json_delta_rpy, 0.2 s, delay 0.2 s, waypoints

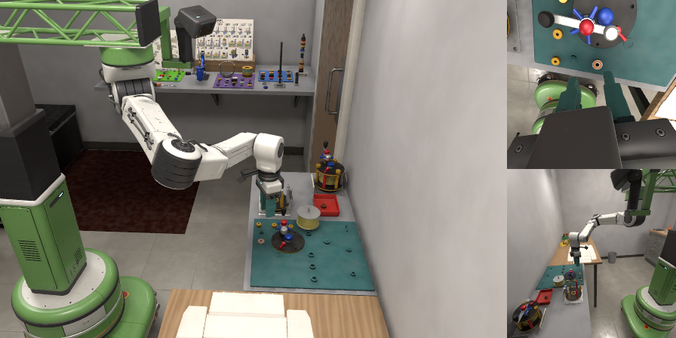R 735 -38 135, 0 0 -100, 44 -90 0, 32. Base. Camera 784 -1064 897, -8 86 -51, 100 10 1

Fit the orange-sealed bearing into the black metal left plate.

{"arm": {"position": {"x": -16.9, "y": -17.6, "z": -72.9}, "rotation": {"roll": -0.2, "pitch": 0.1, "yaw": 0.8}}, "base": {"forward": 0.2, "left": 0.1, "turn_left": 0.0}}
